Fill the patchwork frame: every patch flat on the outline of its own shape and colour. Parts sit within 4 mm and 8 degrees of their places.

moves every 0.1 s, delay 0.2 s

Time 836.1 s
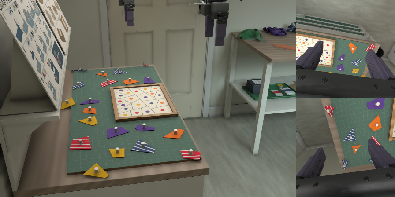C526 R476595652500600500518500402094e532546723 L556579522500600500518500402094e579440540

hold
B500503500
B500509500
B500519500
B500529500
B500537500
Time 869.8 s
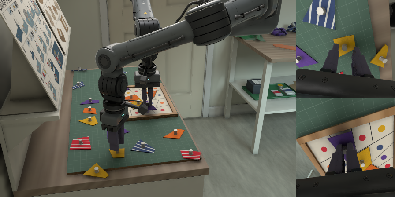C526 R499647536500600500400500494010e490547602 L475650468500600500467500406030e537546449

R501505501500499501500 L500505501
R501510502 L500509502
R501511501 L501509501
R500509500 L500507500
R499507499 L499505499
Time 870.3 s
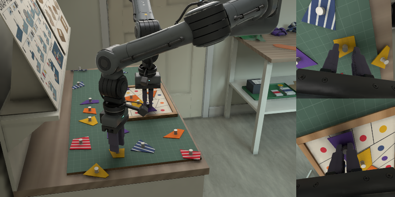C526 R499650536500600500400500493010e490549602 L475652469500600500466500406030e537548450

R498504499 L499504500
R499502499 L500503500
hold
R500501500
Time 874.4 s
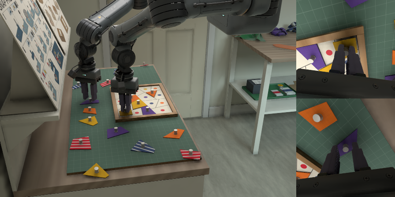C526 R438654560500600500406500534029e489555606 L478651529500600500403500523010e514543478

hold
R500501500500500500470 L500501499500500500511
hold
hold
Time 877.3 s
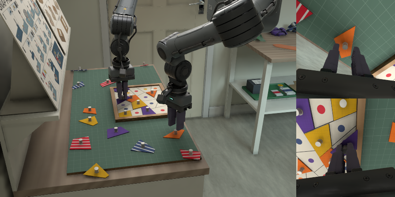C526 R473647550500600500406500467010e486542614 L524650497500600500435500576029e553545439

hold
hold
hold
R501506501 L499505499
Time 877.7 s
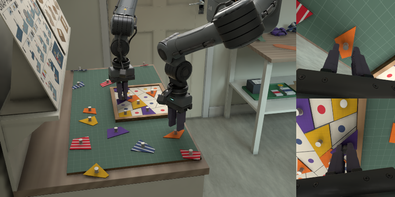C526 R473647550500600500406500467010e486542614 L524650497500600500435500576029e553545439

R501511501 L498509499
R501511501 L499509500
R500508500 L500507500
R499506500 L500505500
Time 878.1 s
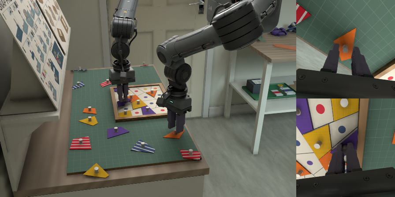C526 R474650550500600500406500467010e486544613 L524653497500600500435500576029e553546440

R499504500 L500504500
R500503499
L500501500
R500501500
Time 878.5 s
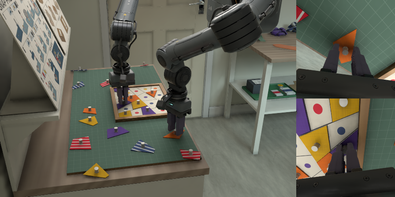C526 R473653550500600500405500467010e486546613 L524654497500600500435500576029e552547440

hold
hold
R500501500500500500511 L500500500500500500471
hold
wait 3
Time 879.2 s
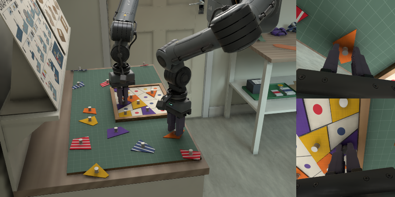C526 R473653550500600500406500467011e486546613 L524654497500600500435500576020e552547440

hold
R500497500 L500496499
R500492500 L500488499
R500488500 L500482500
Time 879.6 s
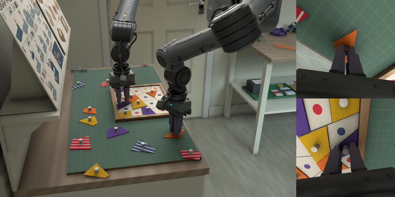C526 R473652550500600500406500467021e486546613 L524654497500600500435500576010e552547440

R499487500 L500479502
R496488499499502500500 L499481508500499499500
R491491497498505499500 L497485518500496499500
R483495495497510499508 L494491533500492500500e465494520
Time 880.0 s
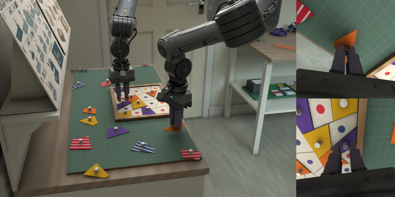C526 R473647550500600499405500468021e486542614 L524645498500600500434500576010e553543439

R474498493495515499500 L492497547500487500500
R466501490492520499500 L490501558500483500500
R460503489491523500500 L489503565500480500500
R459504488491524500500 L490504566500479500500e449511558
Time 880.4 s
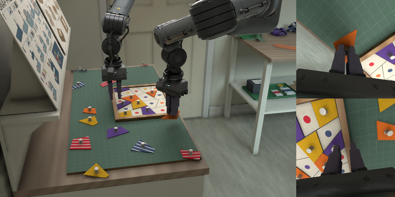C526 R460646546501599490400500495029e485545615 L519643521500600500419500559010e533543453

R462505487491523501500 L491505565501480500500e458510560
R467506489492520502500 L491506558501483500500e467503556
R475505492494515502500 L493506546500487500500e476497549
R484504494496510502500 L495503531500491500500e486497533
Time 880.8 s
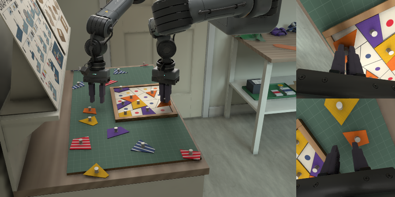C526 R444648541494597478404500527029e486552613 L515646548500600500406500535010e513547479

R492503496497505501500 L497503516
R498503498499502501500 L499502506500498500500
hold
L500500500
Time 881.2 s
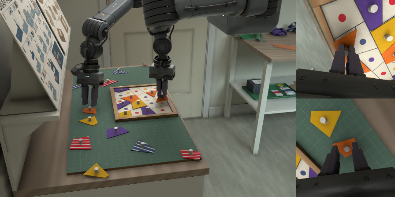C526 R441649539491597476406500534029e487554613 L514647554500600500404501528010e509546489

hold
hold
R499499500497500500500
R499498499495500501500
R499499500495500502500
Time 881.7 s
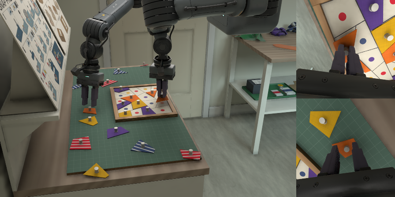C526 R441649539491597475406500534029e486554614 L514647554500600500404500528010e509546489

R499500499495500502500 L500501500
R499504499 L499505499
R500508500 L499510499501501501500
R500509500 L499511499
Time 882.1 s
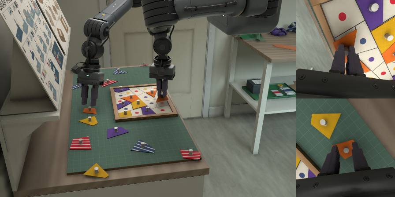C526 R440649539489594468406500534029e485556619 L514647554500600500404500528010e509547489

R500508500 L500509500500500500500
R500506500 L501506501
R500504500 L501504501
R500502500 L501503500
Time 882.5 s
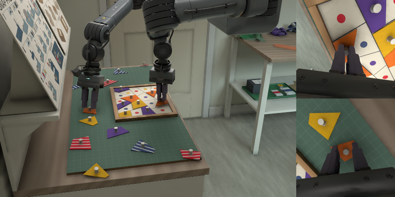C526 R440653539489594468406500534029e486558618 L513652554500600500404500529010e509550489

R500501500499500500470 L501501500500500500512
hold
L500501500
hold
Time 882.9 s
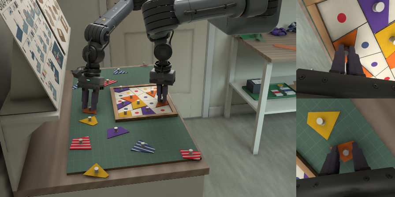C526 R440654539489594467406501534029e486558619 L514652554500600500404500529010e509550489

hold
hold
R500499500 L500499500
R500492500 L500494500
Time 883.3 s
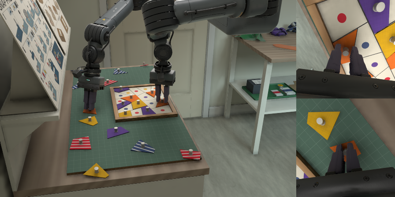C526 R440654539489594467406501534010e486558619 L514653554500600500404500529022e509551489

R500484500 L500488499
R500479501 L500485499
R502479502500501500500 L501484497
R509483506500504500500 L503487487500499500500
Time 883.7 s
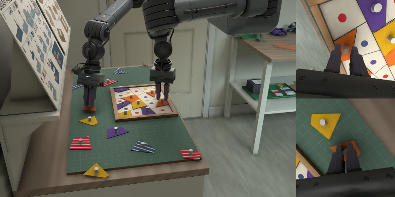C526 R440647539489594467406500534010e485555621 L514647554500600500404500529022e509548488

R516489512500507500500 L505492474500497500508
R528495520500513500500 L509496458500495500500e518491460
R538498528500519500500 L512499445500494500500e528491448
R547500535500526499500 L514500438500491500500
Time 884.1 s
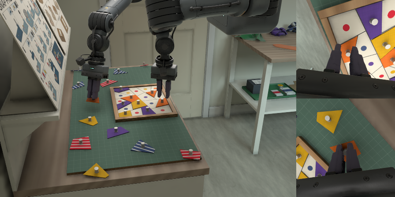C526 R447642545484594469411500545010e483552632 L516644543499600500403499525024e514544476

R552501538500531499500 L515501436500489500500
R552502539501535499500 L514501437500488499500
R550502538501536499500e502505505 L513501439500488499500e558496450
R548502536501535500500 L513502440499488500500
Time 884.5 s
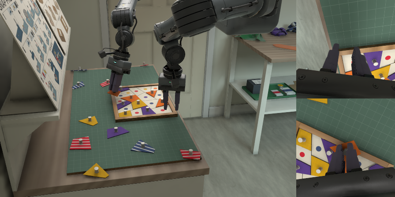C526 R472642564471594481446501584010e484555647 L524644512500600501400500507030e536543450

R547503535501534500500e498499486 L512504442499489500500
R548505535501531499500e496484475 L513506442500490500500
R548506536501528499500e495471466 L513507438500490500500e575511479
R543507533501524499500e496469463 L512507441499492500500
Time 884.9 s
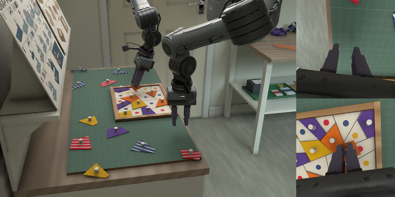C526 R490643578466594494486501599010e483553643 L529646489500600501400500492030e566543435

R533506527501517500500e499474464 L511507451499494500500
R521505519502511500500e501483471 L507506467
R510504510502506499500e502489482 L503505482500499500500e514501499
R504503504e501494491 L500503492
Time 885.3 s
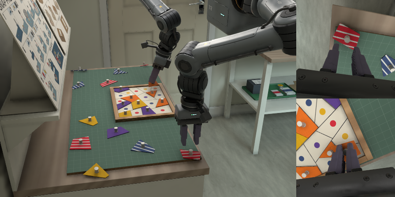C526 R505645590466594504514501599010e483542629 L534649467500600501401500483030e588545431

Re500498496 L500501498499499500500
R500499500500500500500
hold
hold
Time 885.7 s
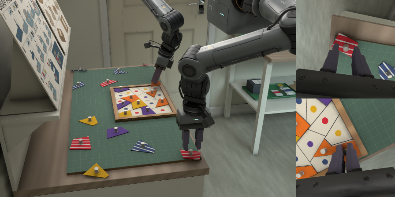C526 R506646591466594505515500599010e483540626 L534650466500600500402500482030e589545431

R500505500e500501496 L500505501
R498510499e500501492 L499509501
R498511498e501499491 L499509501
R499509499e501498492 L500507500
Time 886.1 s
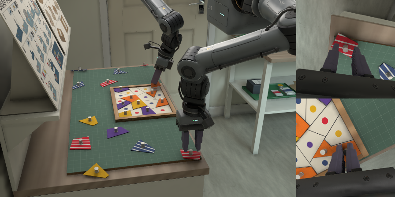C526 R505648590466594505515500599010e483541625 L534652466500600500402500482030e588546431

R501506501 L500505500
R502504501 L500504500e501504501
R501503501
L501501500
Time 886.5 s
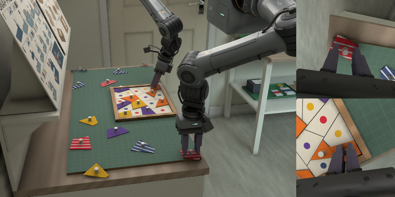C526 R505651590466594505515500599010e484541623 L534654466500600500402500482030e587547432

L499500500
hold
hold
hold
